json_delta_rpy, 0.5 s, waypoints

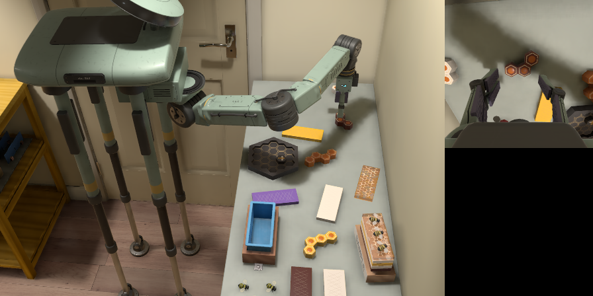R 753 121 71, 0 0 -100, -13 -99 0, 76. Base. Camera 506 -1365 1242, -9 73 -68, 100 7 -6

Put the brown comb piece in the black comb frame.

{"arm": {"position": {"x": 2.4, "y": 1.7, "z": -35.3}}, "base": {"forward": -0.2, "left": -0.2, "turn_left": 0.0}}
